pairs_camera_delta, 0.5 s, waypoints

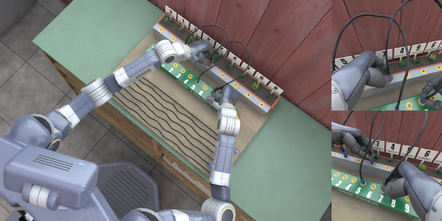R 200 -78 1351, -38 -17 91, 63 -77 12, 0, tips 17 39 124, 17 55 126, 7 45 62, -10 42 56, -22 41 51. L 179 -197 1353, 51 48 72, -58 81 -13, 0, tips 18 -38 124, 18 -55 126, 6 -45 63, -10 -43 56, -22 -42 51. Base. Camera 1363, 1 -28 -96

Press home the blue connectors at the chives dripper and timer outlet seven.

R: position x=+1 y=+7 z=+24 rotation rx=-1.0 ry=-0.1 rz=+0.0 thumb thumb_x=-1 thumb_y=+11 thumb_z=-4 index index_x=+2 index_y=-13 index_z=-5 ring ring_x=+0 ring_y=+2 ring_z=-1 little little_x=+0 little_y=+0 little_z=+0 | L: position x=-2 y=+7 z=+28 rotation rx=-0.4 ry=-1.1 rz=+0.3 grip=+1 thumb thumb_x=-2 thumb_y=-7 thumb_z=-2 index index_x=-1 index_y=+9 index_z=-3 middle middle_x=+0 middle_y=+0 middle_z=+1 ring ring_x=+0 ring_y=+1 ring_z=+2 little little_x=+1 little_y=+1 little_z=+0
